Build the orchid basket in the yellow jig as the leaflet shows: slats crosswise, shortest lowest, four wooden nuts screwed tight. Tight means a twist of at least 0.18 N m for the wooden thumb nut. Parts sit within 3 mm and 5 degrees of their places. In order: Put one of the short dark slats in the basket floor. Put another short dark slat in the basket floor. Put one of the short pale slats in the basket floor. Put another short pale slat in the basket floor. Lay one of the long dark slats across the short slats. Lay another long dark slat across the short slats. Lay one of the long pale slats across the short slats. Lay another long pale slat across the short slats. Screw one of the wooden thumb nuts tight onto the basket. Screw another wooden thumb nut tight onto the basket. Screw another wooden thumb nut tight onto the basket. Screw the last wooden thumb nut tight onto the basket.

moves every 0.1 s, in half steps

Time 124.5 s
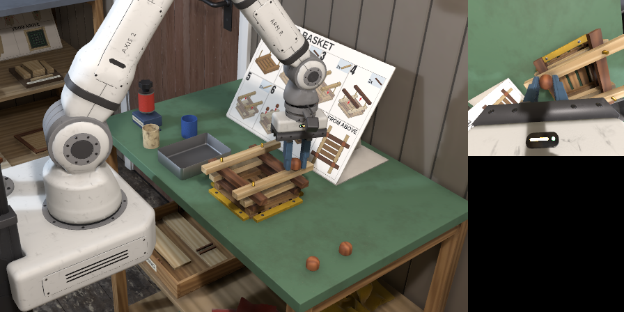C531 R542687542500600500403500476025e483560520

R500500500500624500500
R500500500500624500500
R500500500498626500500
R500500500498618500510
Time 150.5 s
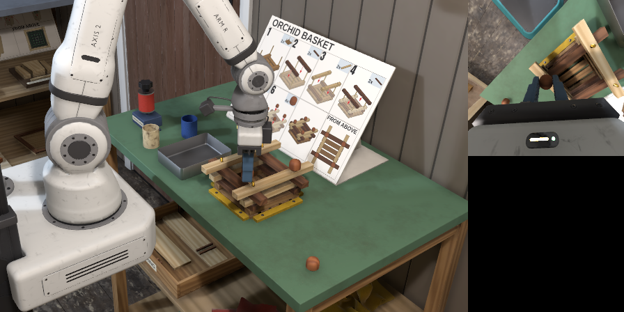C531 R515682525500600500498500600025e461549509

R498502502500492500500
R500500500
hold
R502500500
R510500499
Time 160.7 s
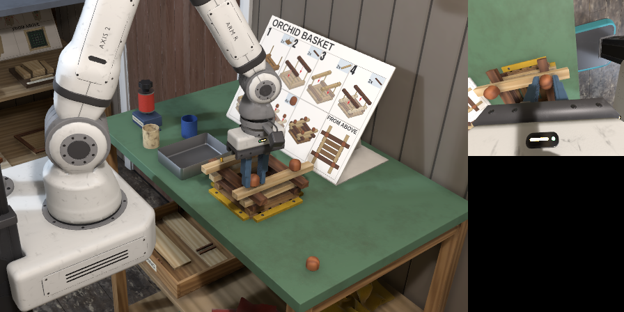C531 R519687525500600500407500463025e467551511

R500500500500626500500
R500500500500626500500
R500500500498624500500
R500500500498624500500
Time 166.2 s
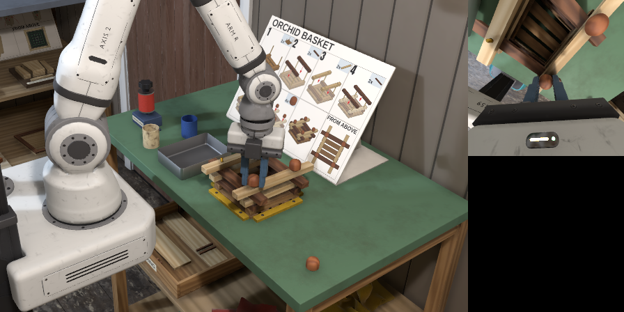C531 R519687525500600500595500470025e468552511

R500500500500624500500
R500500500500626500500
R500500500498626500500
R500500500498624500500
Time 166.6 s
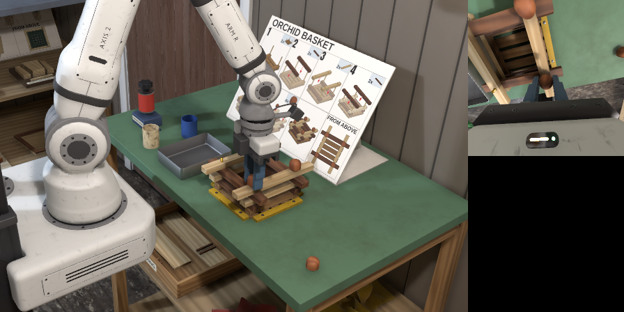C531 R519687525500600500536500407025e468552511

R500500500500624500500
R500500500500624498500
R500500500500624498500
R500500500500626500500
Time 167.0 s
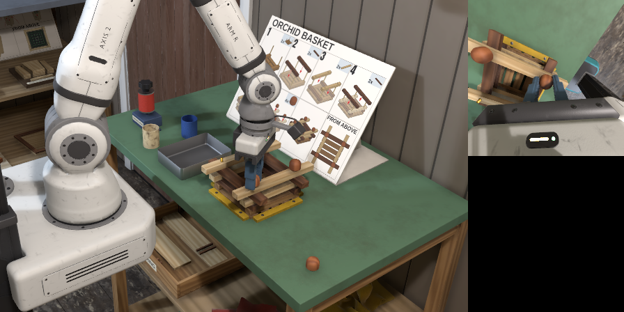C531 R519687525500600500460500408025e468552511

R500500500500626500500
R500500500500626500500
R500500500498624500500
R500500500498624500500
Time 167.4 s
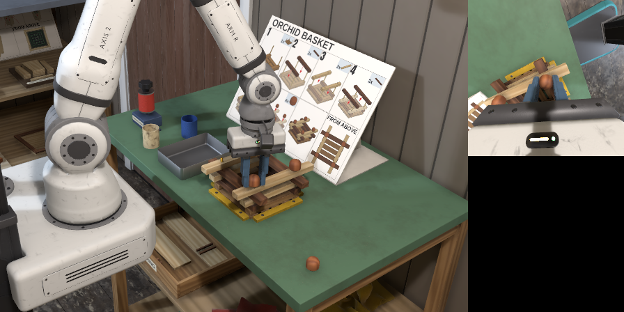C531 R519687525500600500401500485025e468552511

R500500500500624500500
R500500500500626500500
R500500500500626500500
R500500500500616500510
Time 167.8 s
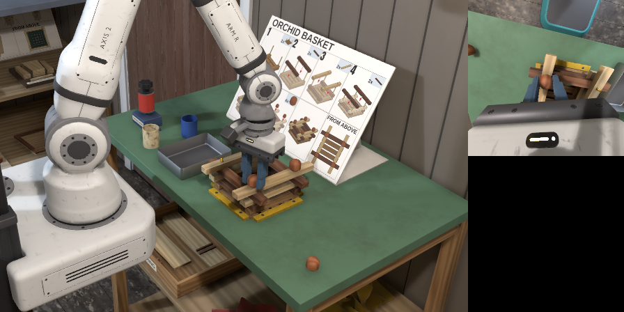C531 R519687525500600500427500568025e468552511

R500500500500574500509
R500500500500530500500
hold
hold
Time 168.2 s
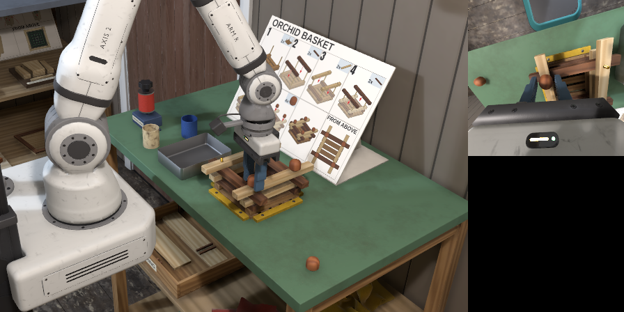C531 R519687525500600500454500589034e468552511

hold
R500498500500450500500
R500498500500400500500
R500500500500376500500
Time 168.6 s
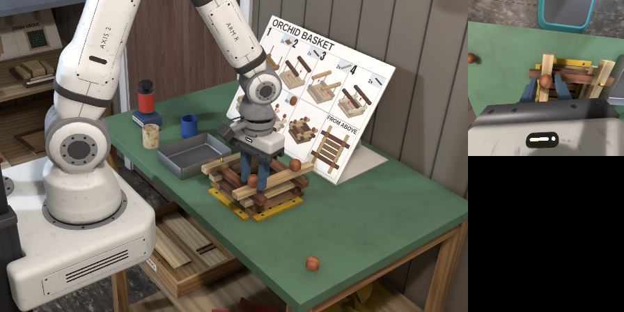C531 R519687525500600500420500559034e468552511

R500500500500376500500
R500500500500376500500
R498498500500374500500
R498500500500374500500
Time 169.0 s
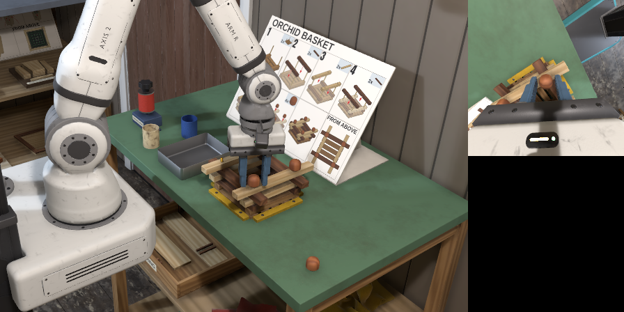C531 R519687525500600500401500485034e468552511

R500500500500376502500
R500500500500376502500
R500498500500376500500
R500498498502374500500
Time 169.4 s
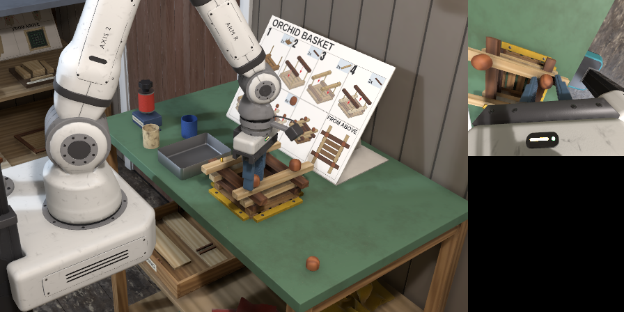C531 R519687525500600500460500408034e467552511

R500500498500374502500
R500500500500376502500
R500500502500376500500
R500498500500376500500
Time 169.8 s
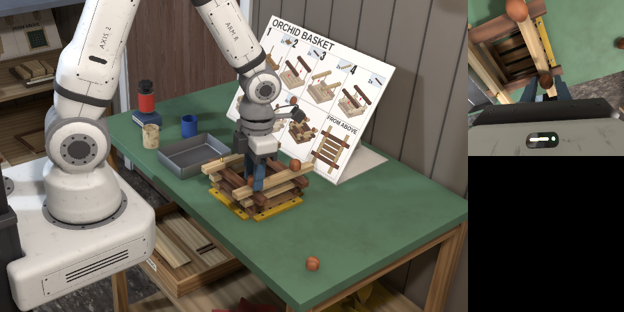C531 R519687525500600500537500407034e467552511

R500500500500376500500
R500500500500374500500
R500500500500374500500
R500498500500376500500
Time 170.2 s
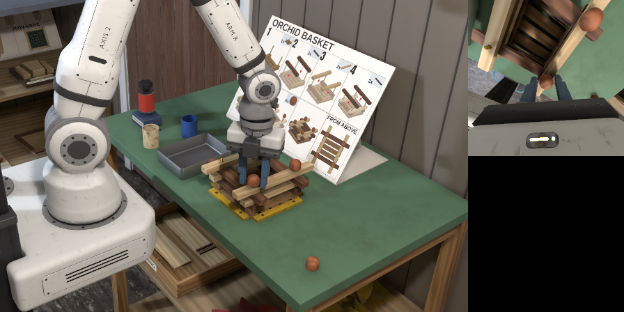C531 R519687525500600500596500471034e467552511

R500500500500376502500
R500500500500376502500
R500500500500376500500
R500498500502376500500
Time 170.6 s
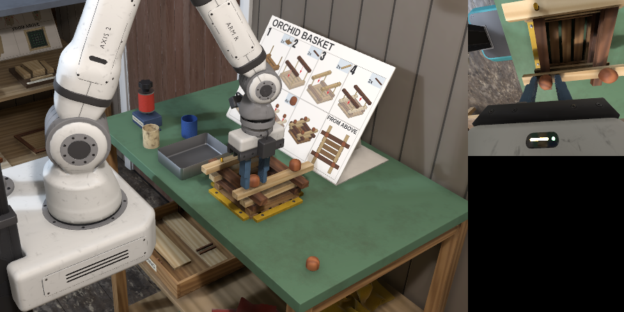C531 R519687525500600500576500565034e468552511

R500498500500374500500
R500500498500374500500
R500500500500384500466
R500500500500426500500
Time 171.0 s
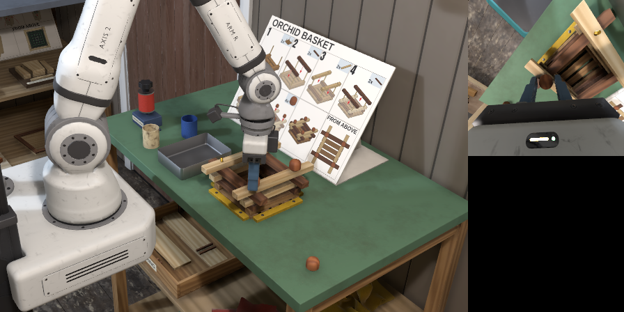C531 R519687525500600500501500600032e467552511

R500500500500470500500
hold
hold
hold
R500500500500508500500
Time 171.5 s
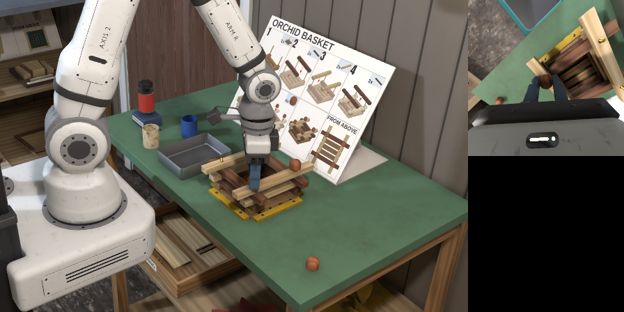C531 R519687525500600500496500600025e467551511

R500500500500550500500
R500500500500596500500
R500500500500620500500
R500500500500624500500
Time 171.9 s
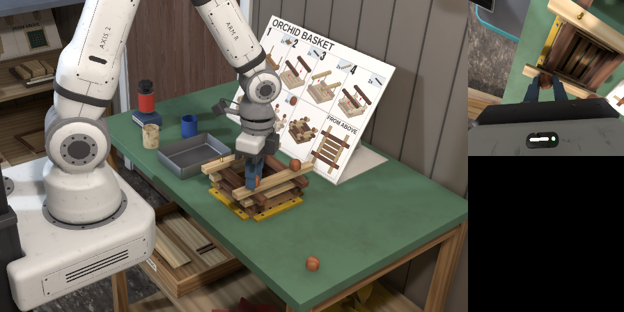C531 R519687525500600500550500587025e467552511

R500500500500624500500
R500500500500626498500
R500500500500626498500
R500500500500624500500
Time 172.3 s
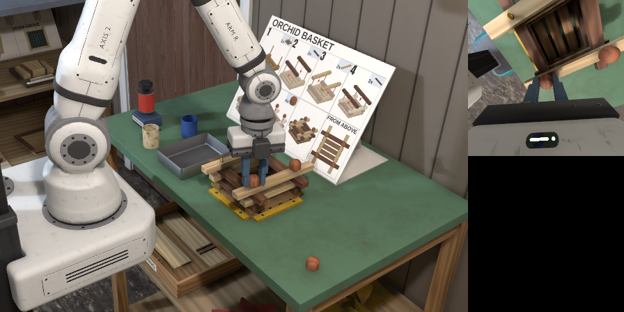C531 R519687525500600500599500515025e467552511

R500500500500624500500
R500500500500626500500
R500500500500626500500
R500500500500624500500
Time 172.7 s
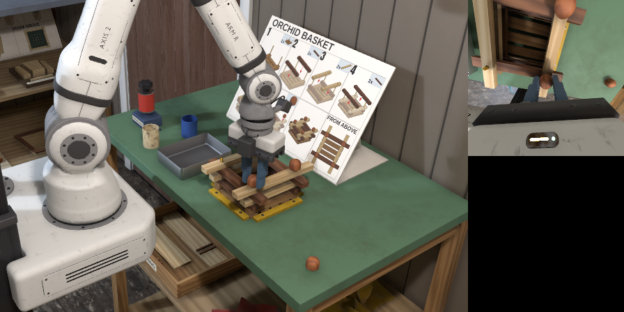C531 R519687525500600500573500432025e467552511

R500500500500624500500
R500500500498624500500
R500500500498626500500
R500500500500626500500
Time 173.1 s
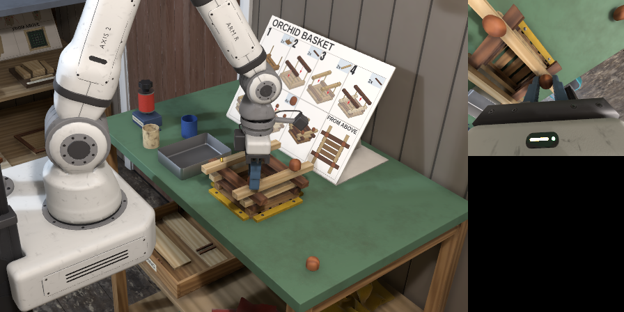C531 R519687525500600500492500400025e468552511

R500500500500624498500
R500500500498624498500
R500500500500626500500
R500500500500626500500
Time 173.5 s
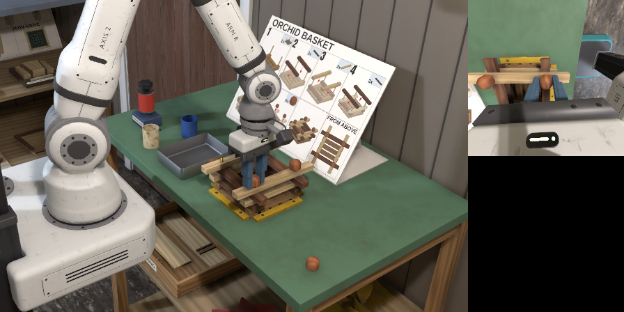C531 R519687525500600500417500444025e468552511

R500500500500624500500
R500500500500624500500
R500500500498624500500
R500500500498626500500
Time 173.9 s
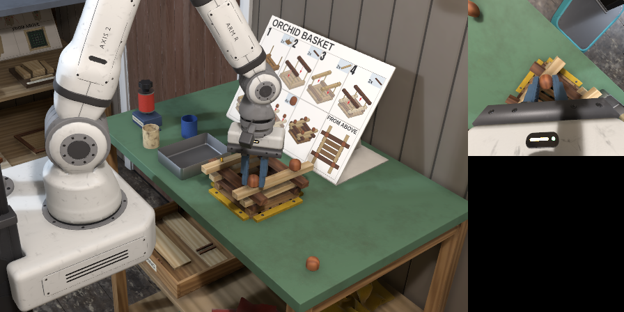C531 R519687525500600500404500529025e468552511

R500500500500626500500
R500500500500616498510
R500500500500574498509
R500500500500530500500
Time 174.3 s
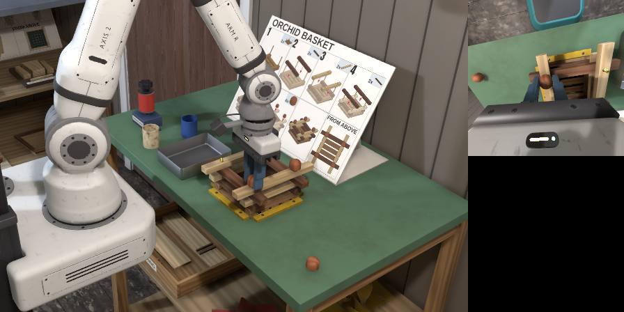C531 R519687525500600500448500586025e468552511

hold
hold
hold
R500500500500452500500
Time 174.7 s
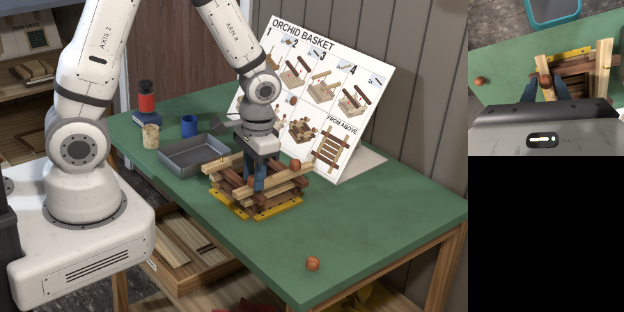C531 R519687525500600500451500587034e468552511

R500500500500404500500
R500500500500382500500
R500500500500382500500
R500500500500382500500
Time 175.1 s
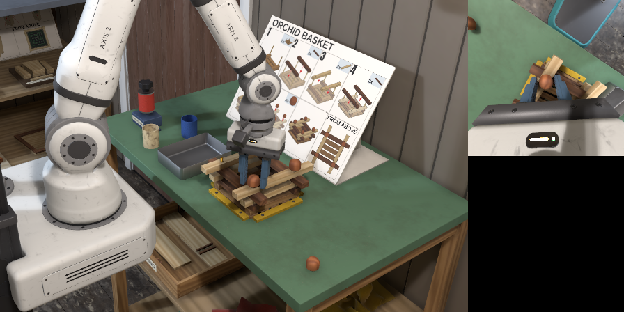C531 R519687525500600500403500523034e468552511

R500500500500382500500
R500500500500380500500
R500498498500380502500
R500498498500382502500
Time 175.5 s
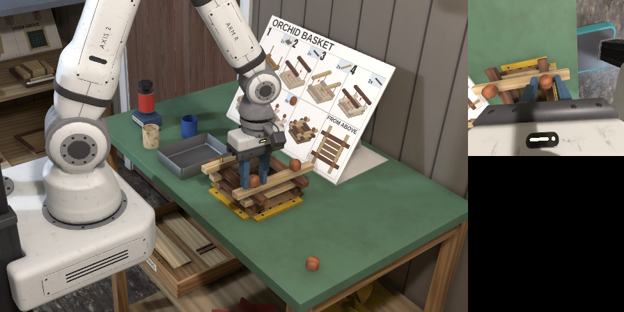C531 R519687525500600500419500441034e468552511

R500500500500382500500
R500500500500382500500
R500500500500380502500
R500500500500380502500
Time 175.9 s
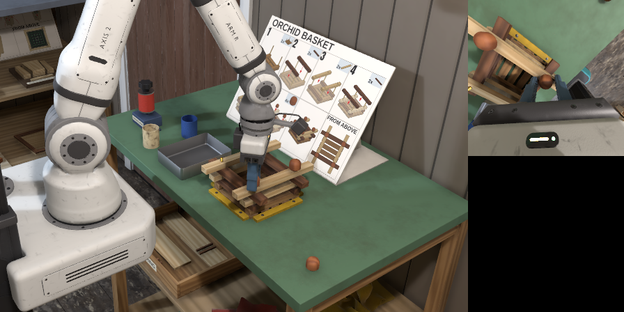C531 R519687525500600500492500400034e468552511

R500500500500382500500
R500500500500382500500
R500500500500382500500
R500500500500382502500
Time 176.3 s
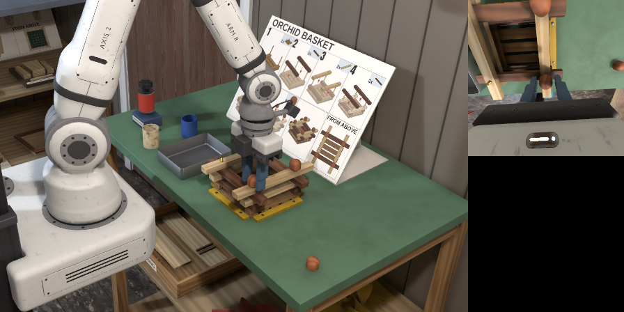C531 R519687525500600500569500428034e468552511

R500500500500388502466
R500500500500428500500
R500500500500472500500
hold
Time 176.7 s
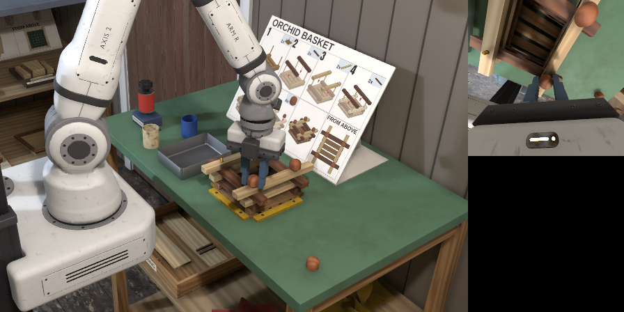C531 R519687525500600500593500464026e468552511

R500498500
hold
R500498500500508500500
R500498500500546500500
R500498500500586500500
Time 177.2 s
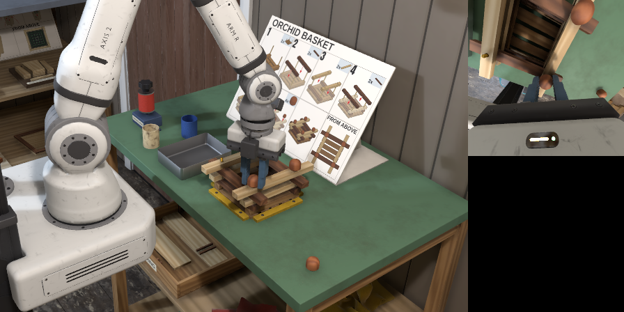C531 R519687525500600500591500459025e468552511

R500498500500608498500
R500498500500612498500
R500498500500612500500
R500500500500612500500
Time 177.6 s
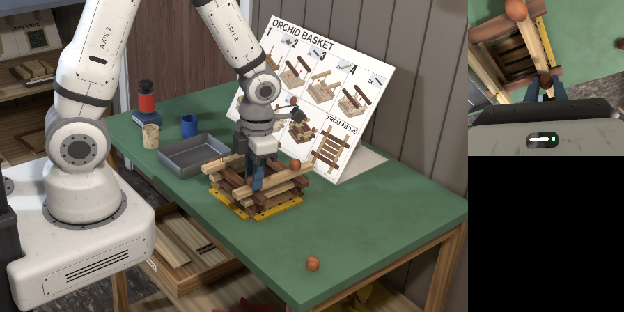C531 R519687525500600500528500404025e468552511

R500500500500612500500
R500498500500612500500
R500498500498612500500
R500500500498614500500
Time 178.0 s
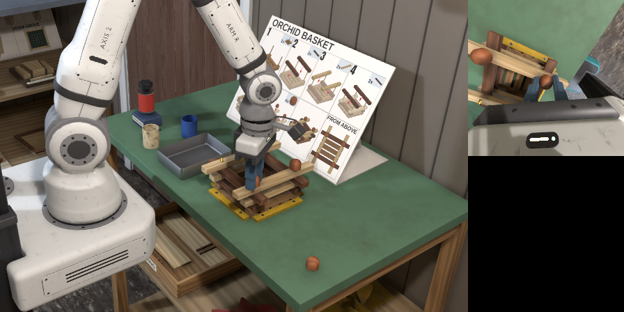C531 R519687525500600500450500414025e468552511

R498500500500614498500
R500500500500612498500
R500500500500602500500
R500500500500592500500
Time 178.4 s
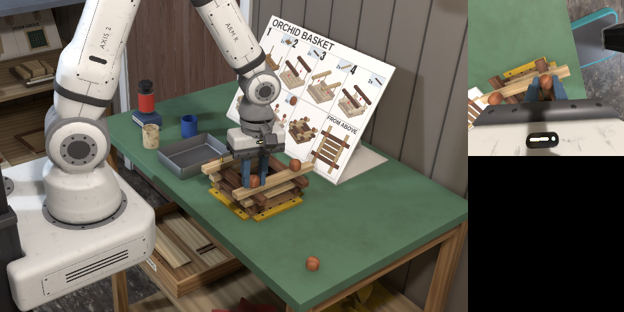C531 R519687525500600500403500474025e468552511

R500500500500580500500
R500500500500568500500
R500500500500554500500
R500500500500542500500
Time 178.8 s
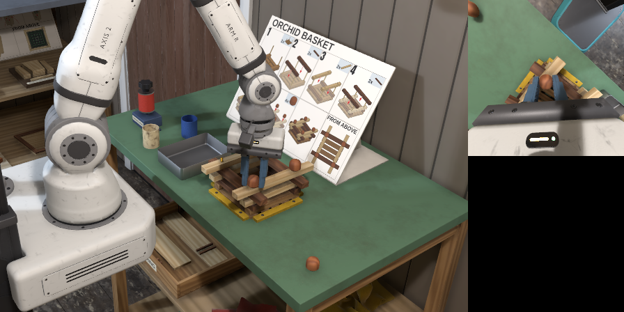C531 R519687525500600500403500523025e468552511

R500500500500524500500
hold
hold
R500500500500502500519
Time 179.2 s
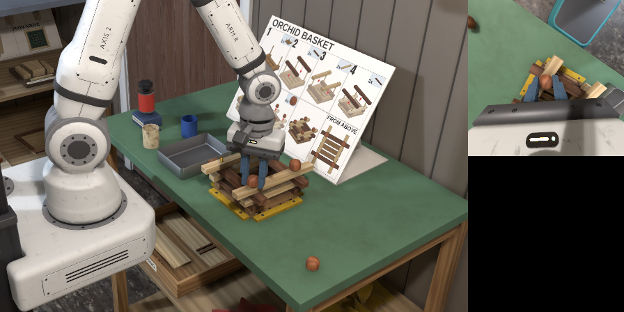C531 R519687525500600500405500532025e468552511

hold
hold
hold
hold
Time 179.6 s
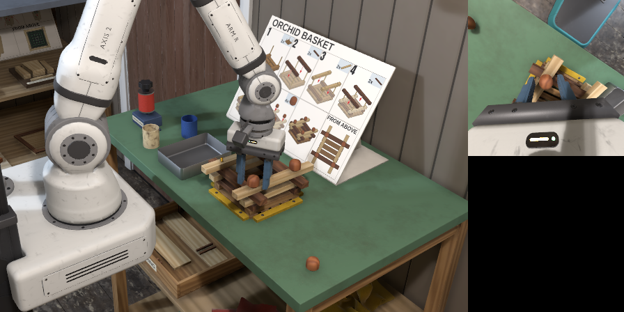C531 R519687525500600500405500533044e468552511

hold
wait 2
R500482500
R500464498
R502458496500490500500
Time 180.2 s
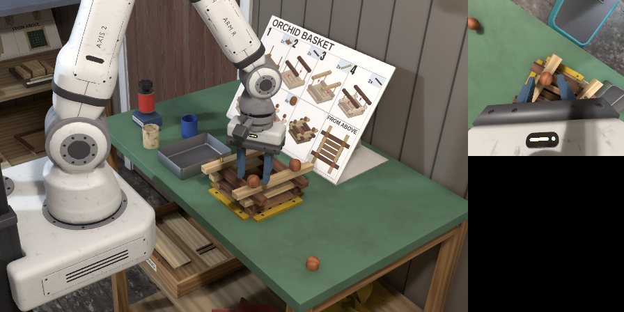C531 R519684525500600500405500533044e465551510

R505464491500476500500
R514468481500456500500
R523468466500436500500
R532474451500424500500
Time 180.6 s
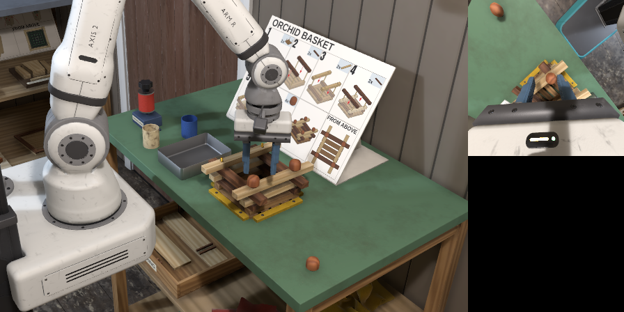C531 R522676520500600500400500496044e460549507

R539482442500420500500
R543492438498420500500
R544498436498420500500
R544506436500418500500
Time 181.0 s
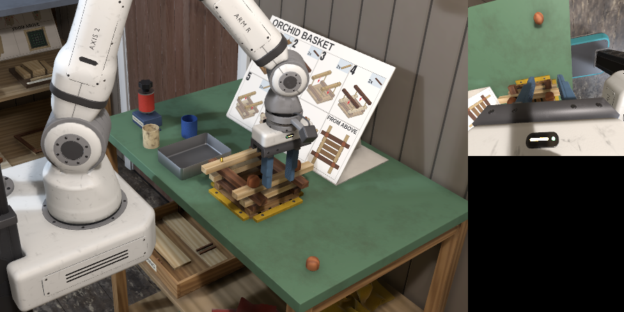C531 R532674507500600500418500442044e464550504

R544512436500418500500
R544520436498418500500
R544526436498418500500
R543538438500418500500
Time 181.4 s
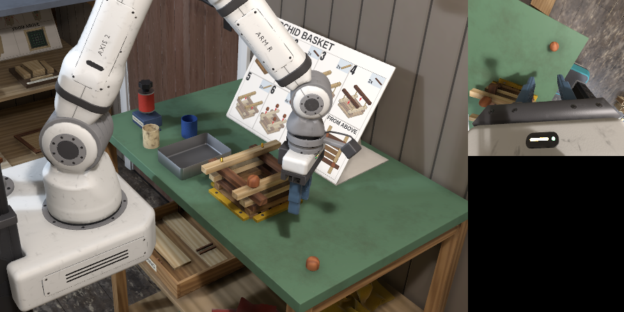C531 R541679494500600500464500407044e474554499

R539548442500420500500
R532560453500426500500
R525566464500434500500
R516558476500452498500
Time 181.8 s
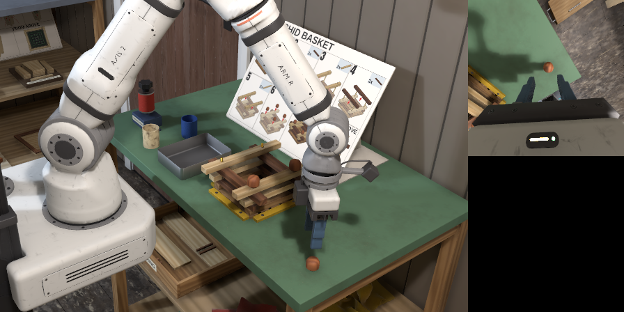C531 R547692484499600501514501401044e487561494

R507544489498470498500
R502522498498486498500
hold
R500500500
hold
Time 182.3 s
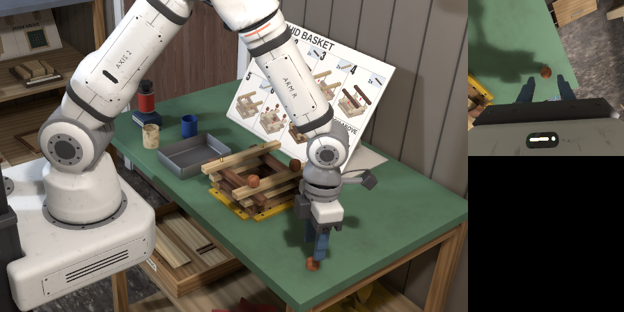C531 R548696484500600500523500403044e491564493

R500504500
R500520500
R502538500
R502548500
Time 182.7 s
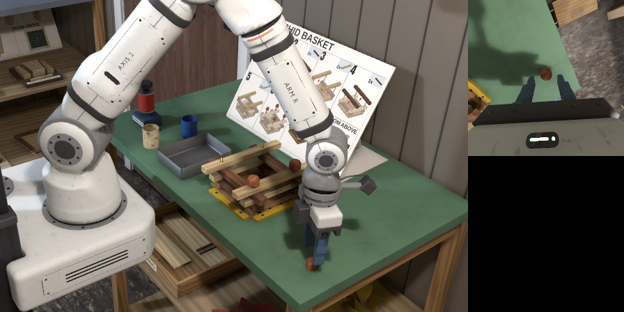C531 R548699484500600500523500403044e494566492

R502542500500500500460
R500528498500500500460
R500514498500500500460
R500506500500500500464
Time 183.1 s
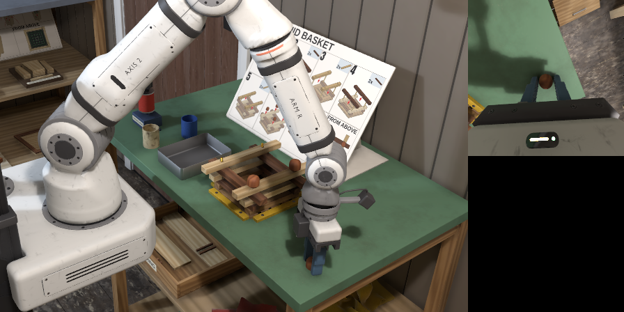C531 R548707484500600500523500403031e499569491

hold
hold
hold
hold
R498480502500490500500
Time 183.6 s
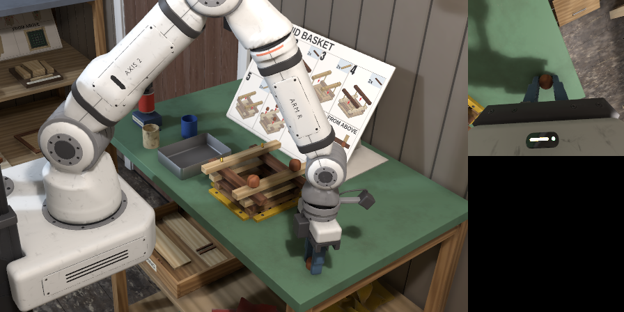C531 R548707484500600500524500403025e499569491

R497458506500476500500
R487434515500458500500
R476424526502440500500
R468422541502426500500
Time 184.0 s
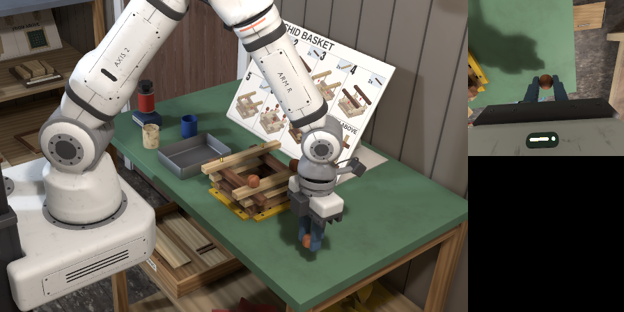C531 R546695487500600500550500413025e489562494

R461430554500418502500
R453442560500416502500
R452452565500414502500
R450462565500414500500
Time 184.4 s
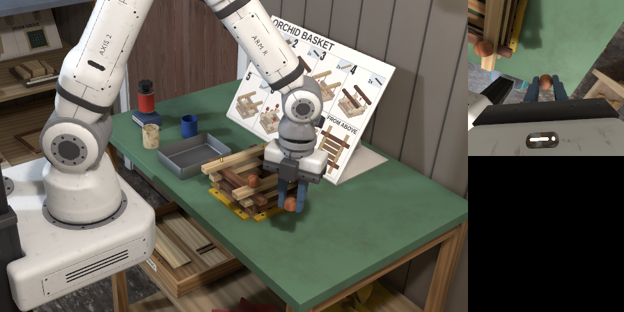C531 R535681500500600500593500464025e474554501

R448468567500414500500
R448474569502414502500
R448480569502414502500
R446486571502414502500
